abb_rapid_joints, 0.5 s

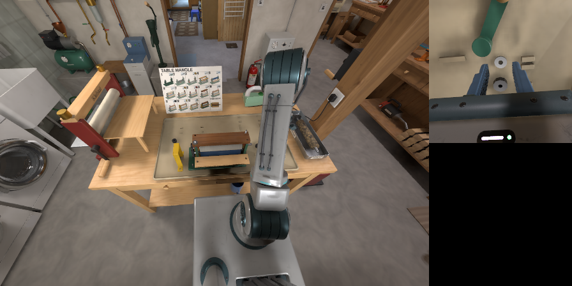R joints 6 41 -26 114 33 32 -145, 472 -206 53, 1 0 -100, -100 0 -1, 38. Torso joints 600. Base. Camera -4 145 741, 59 -4 -81, -7 -100 0
MoveAbsJ [6.4,40.5,-25.5,114.4,32.9,31.9,-145.0], vmax, fine, tool0;
g_MoveTo 37.6;
Set_torso [599.6];
Set_base [0.0,0.0,0.0];

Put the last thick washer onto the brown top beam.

MoveAbsJ [8.5,43.8,-22.1,114.4,34.9,28.0,-146.3], vmax, fine, tool0;
Set_base [0.0,0.2,0.0];
